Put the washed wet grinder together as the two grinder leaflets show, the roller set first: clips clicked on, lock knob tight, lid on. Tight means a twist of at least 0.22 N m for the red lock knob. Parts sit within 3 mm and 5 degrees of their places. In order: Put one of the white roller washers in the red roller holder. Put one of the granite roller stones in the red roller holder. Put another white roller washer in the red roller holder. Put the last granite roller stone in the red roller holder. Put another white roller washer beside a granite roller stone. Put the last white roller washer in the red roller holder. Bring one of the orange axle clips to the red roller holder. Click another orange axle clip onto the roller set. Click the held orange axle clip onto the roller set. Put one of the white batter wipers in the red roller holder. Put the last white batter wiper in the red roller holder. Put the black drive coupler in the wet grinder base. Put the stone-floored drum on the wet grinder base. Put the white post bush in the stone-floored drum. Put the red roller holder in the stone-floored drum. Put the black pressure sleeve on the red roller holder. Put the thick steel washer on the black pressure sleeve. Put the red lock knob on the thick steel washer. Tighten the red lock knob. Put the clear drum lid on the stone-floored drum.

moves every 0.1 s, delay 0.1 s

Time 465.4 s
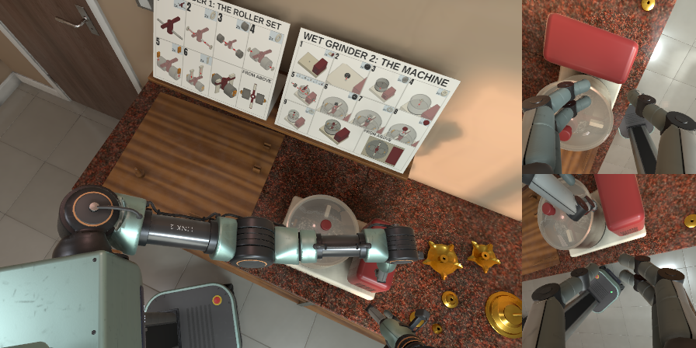C567 R576730251495590544578531446025t500478645i512520647m488521647e503692201 L582739285514599501487502401045t500532645i512469646m488469646e494681286

hold
hold
hold
hold
hold
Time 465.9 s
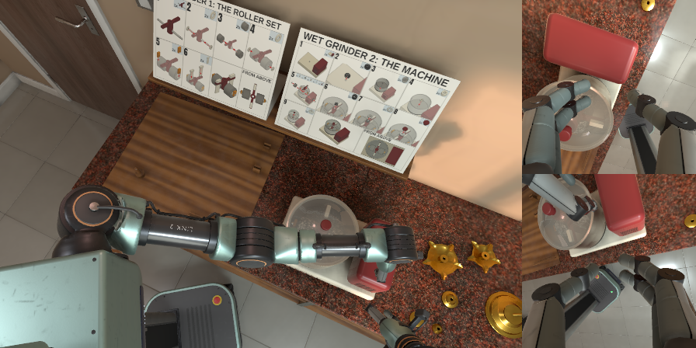C567 R576730251495590544578531446025t500478645i512520647m488521647e503692201 L582739285514599500487502401045t500532645i512469646m488469646e494681286

hold
hold
hold
hold
hold
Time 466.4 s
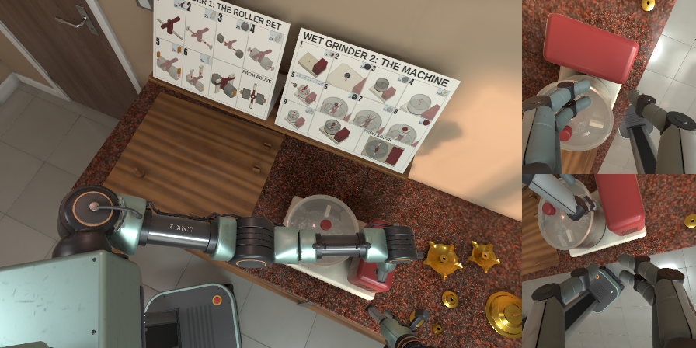C567 R576730251495590544578531446025t500478645i512520647m488521647e503692201 L582739285514599500487502401045t500532645i512469646m488469646e494681286

done
